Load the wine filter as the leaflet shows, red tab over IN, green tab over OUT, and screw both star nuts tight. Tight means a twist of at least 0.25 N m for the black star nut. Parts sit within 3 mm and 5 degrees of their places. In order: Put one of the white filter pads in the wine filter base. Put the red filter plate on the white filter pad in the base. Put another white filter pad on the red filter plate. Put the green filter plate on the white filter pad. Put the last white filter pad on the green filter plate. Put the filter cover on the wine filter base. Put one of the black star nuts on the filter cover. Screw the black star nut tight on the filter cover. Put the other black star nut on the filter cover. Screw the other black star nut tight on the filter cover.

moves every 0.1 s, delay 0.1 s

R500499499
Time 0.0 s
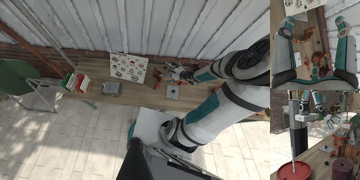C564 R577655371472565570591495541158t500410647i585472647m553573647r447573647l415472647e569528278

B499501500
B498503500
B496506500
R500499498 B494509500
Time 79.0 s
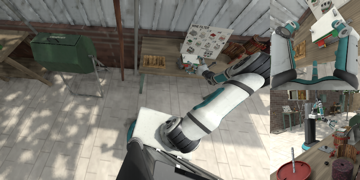C564 R644664396492541591483589458136t500426647i573476647m545562647r455562647l427476647e605556297

R497477480493516507500t500504500i490503500m494491500r506492500l511503500
R497477479494517507500t500505500i490504500m494491500r506492500l511504500
R498476479494517508500t500506500i490504500m493491500r506492500l511504500
R498476479495517508500t500507500i490504500m493491500r506491500l511504500
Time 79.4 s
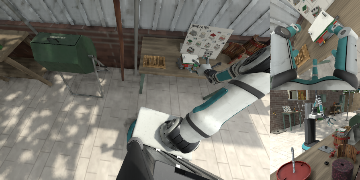C564 R644655388507549587465583457118t500431647i563480647m539553647r461553647l439480647e597546291

R498478479496517507500t500507500i489503500m493491500r506491500l511503500
R498481478496517507500t500508500i489503500m493491500r507491500l511503500
R498482478496517508500t500508500i489503500m493491500r507491500l511503500
R499484478497517509500t500508500i489504500m493491500r507491500l511504500
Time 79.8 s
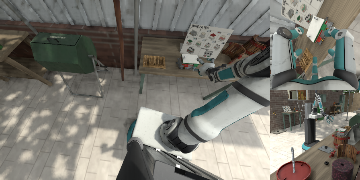C564 R644647379522555580445575463095t500440647i550484647m531542647r469543647l451484647e586535282

R499486478497517509500t500509500i489504500m493490500r507490500l512504500
R499487477497517509500t500510500i490504500m497495500r507491500l505502500
R498489477498517509500t500511500i494502500m497495500r504495500l505502500
R498491477498517509500t500511500i496501500m498497500r503496500l503501500
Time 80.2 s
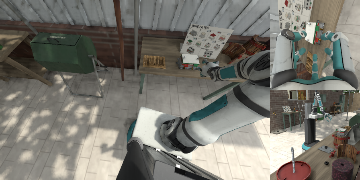C564 R644641369533562571428565477071t500451647i538488647m524533647r476532647l462488647e577529274

R499492477498517509500t500505499i498500499m498498499r501498499l502501499
R499494477498517509500t500508497i486504495m491488495r508488495l514504495
R499495477499517509500t500502500i499500500m499499500r500499500l501500500
R499497477499517510500i499500500m500499500r500499500l500500501
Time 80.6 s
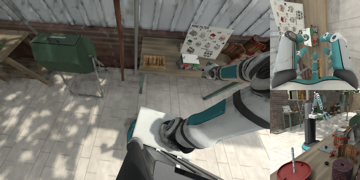C564 R643639360541569560416554495053t500461645i530490645m519526645r481526645l469490645e570526267

R499498478499517510500t500508498i492503497m495493497r505494497l508503497
R500499478498517510500t500502501i504499501m502503501r498503501l497499501
R500499478498517510500
R500498478499517510500
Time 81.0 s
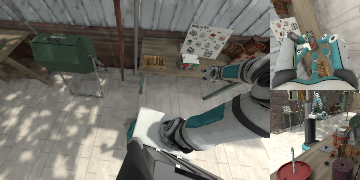C564 R643639350544576548411542517049t500465646i529490645m518525645r482525645l471491645e566524262

R500499478500517510500t500499500
R500499479500516509500
R500499479499516509500
R500499479499517510500
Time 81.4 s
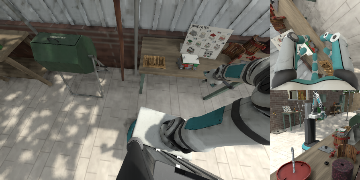C564 R643639341543582537412529539057t500463647i535489647m522530647r478529647l465489647e563523259

R500498480500517510500
R500499480500517510500
R500500480500517510500
R501499480500517510500
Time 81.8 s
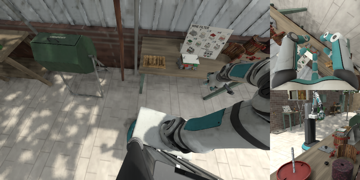C564 R642639332539588526422516560058t500463647i535489647m522530647r478529647l465489647e562523257

R501499480500517510500
R500499481500517509500
R500499482500516509500
R500499483500515509500
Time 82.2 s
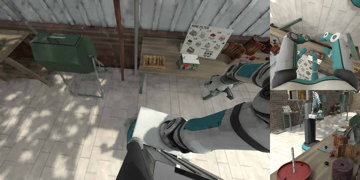C564 R642639324531593518437506578058t500463647i535489647m522530647r478529647l465489647e561523255

R501500486500512508500
R500500490500509506500
R500499494
R500499498
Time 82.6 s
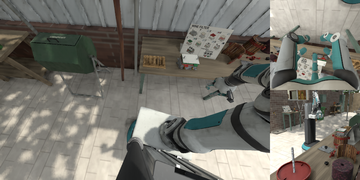C564 R642639318524596514451500587058t500463647i535489647m522530647r478529647l465489647e562523255

R500500499500500500500
hold
hold
B501498501
B503494502
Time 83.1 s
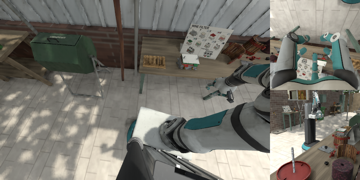C564 R642639318524596514451500587058t500463647i535489647m522530647r478529647l465489647e562523255

B505488503
R502500500 B508483504
B510479505
B512475506
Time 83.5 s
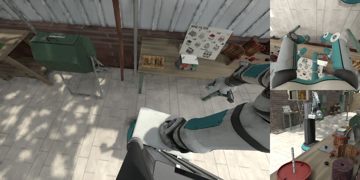C564 R642639318524596514451500587058t500463647i535489647m522530647r478529647l465489647e562523255

B514470508
B516466509
B518462510
B520458511
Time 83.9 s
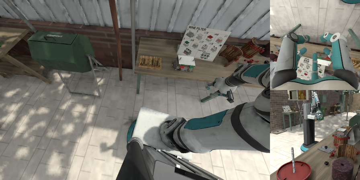C564 R642639318524596514451500587058t500463647i535489647m522530647r478529647l465489647e560523255

B522454512
B524451513
B526447514
B527444514
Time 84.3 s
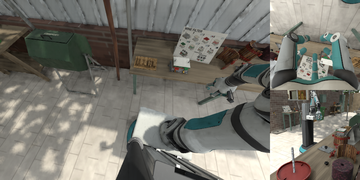C564 R642639318524596514451500587058t500463647i535489647m522530647r478529647l465489647e559523255

B528442515
B529440516
B530437516
B531435517
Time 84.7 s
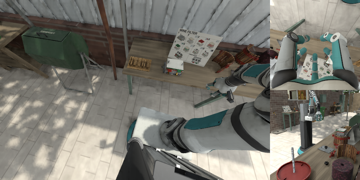C564 R642639318524596514451500587058t500463647i535489647m522530647r478529647l465489647e558523255

B532434517
B533433518
B533432518
B533432518
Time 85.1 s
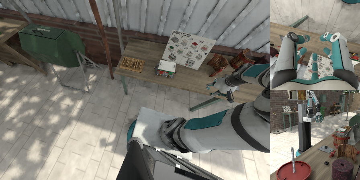C564 R642639318524596514451500587058t500463647i535489647m522530647r478529647l465489647e558523255

B533431518
B533431518
B533432518
B533433517
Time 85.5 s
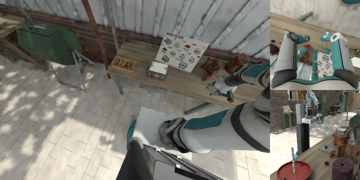C564 R642639318524596514451500587058t500463647i535489647m522530647r478529647l465489647e558523255

B532434517
B531435517
B531437517
B530439516
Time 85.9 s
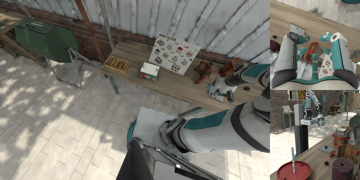C564 R642639318524596514451500587058t500463647i535489647m522530647r478529647l465489647e558523255

B528442515
B526444514
B525447514
B524450513
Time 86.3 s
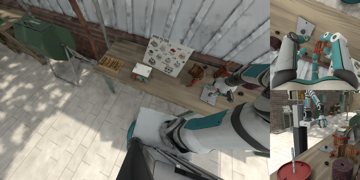C564 R642639318524596514451500587058t500463647i535489647m522530647r478529647l465489647e562523255

B523454512
B521457511
B518461510
B516465509
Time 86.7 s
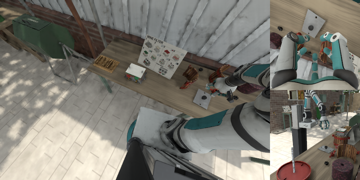C564 R642639318524596514451500587058t500463647i535489647m522530647r478529647l465489647e559523255

B514470508
B512474507
B510479506
B508483504
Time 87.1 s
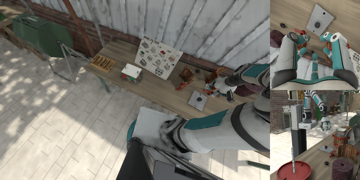C564 R642639318524596514451500587058t500463647i535489647m522530647r478529647l465489647e560523255

B506488503
B504493502
hold
hold
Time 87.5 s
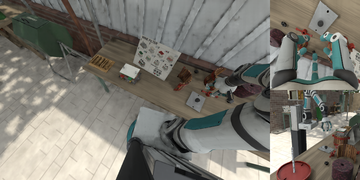C564 R642639318524596514451500587058t500463647i535489647m522530647r478529647l465489647e561523255

hold
hold
hold
hold
R500505499e500506500
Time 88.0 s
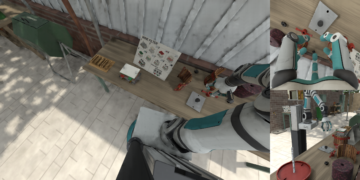C564 R642639318524596514451500587058t500463647i535489647m522530647r478529647l465489647e562523255

R500514499e500515500
R500522499e500521500
R500523500e501522501
R500520500e500521500
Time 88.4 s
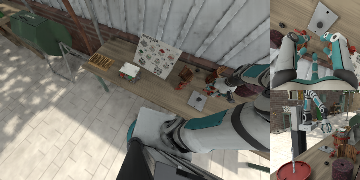C564 R642640318524596514451500587058t500463647i535489647m522530647r478529647l465489647e562523255

R500513500e499517499
R500505499
hold
hold
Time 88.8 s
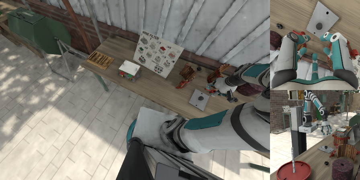C564 R642638318524596514451500587058t500463647i535489647m522530647r478529647l465489647e562523255

hold
hold
R506506500
R510514500
R509529500
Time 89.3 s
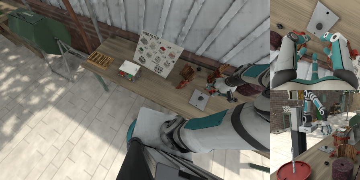C564 R643640318524596514451500587058t500463647i535489647m522530647r478529647l465489647e563523256

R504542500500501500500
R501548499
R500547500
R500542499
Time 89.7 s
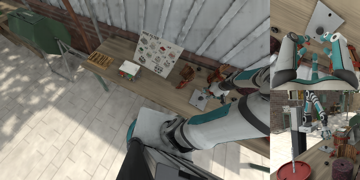C564 R645656319524596513452500587058t500463647i535489647m522530647r478529647l465489647e573525264

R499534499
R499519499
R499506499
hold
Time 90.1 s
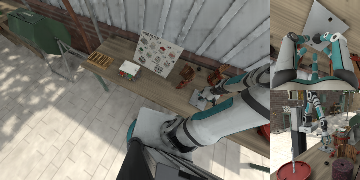C564 R645670318524596513452500587058t500463647i535489647m522530647r478529647l465489647e581529271

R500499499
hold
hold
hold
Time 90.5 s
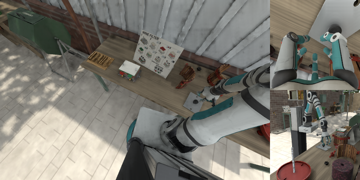C564 R645670319524596513452500587058t500463647i535489647m522530647r478529647l465489647e582529271

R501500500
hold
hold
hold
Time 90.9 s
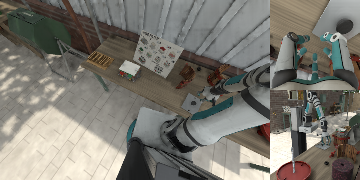C564 R645670319524596513452500587058t500463647i535489647m522530647r478529647l465489647e582530271

R497488497
R492477495
R480478488
R467488481
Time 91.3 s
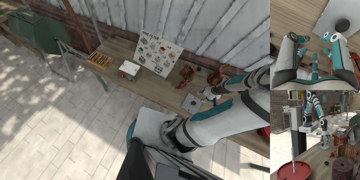C564 R644666318524596513451500587058t500463647i535489647m522530647r478529647l465489647e578528268

R461498477
R463506479
R475515486500499501500
R488520493
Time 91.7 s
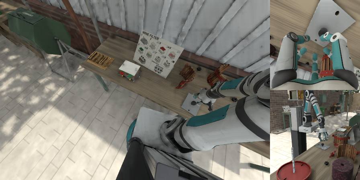C564 R630664310525596514452500587058t500463647i535489647m522530647r478530647l465489647e567524260

R496515497
R500506499
hold
hold
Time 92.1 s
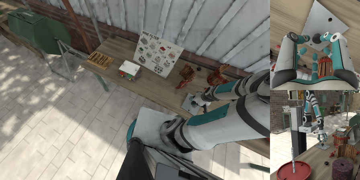C564 R626670308524596514451500587058t500463647i535489647m522530647r478530647l465489647e570525262

R500506500
R501513500
R501518500
R501518499t500502500i498501500m499499500r501498500l502501500
